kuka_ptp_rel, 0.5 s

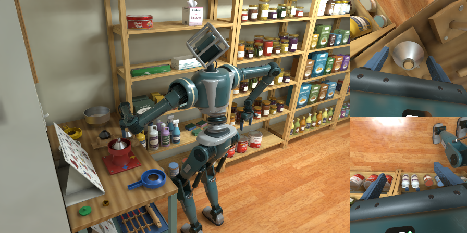R joints 72 129 -147 124 42 -29 18, -4 -449 756, -1 0 -100, 0 100 0, 110. L joints 33 54 -41 94 60 -90 56, 442 353 818, -1 0 -100, -50 87 1, 88. Torso joints 418. Base. Camera -937 1218 1751, 65 -62 -45, -69 -72 0

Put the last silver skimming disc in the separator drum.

L: PTP_REL {A1 0.00, A2 -0.03, A3 -0.02, A4 -0.07, A5 0.00, A6 0.02, A7 -0.03}
L: GRIP(57.0)
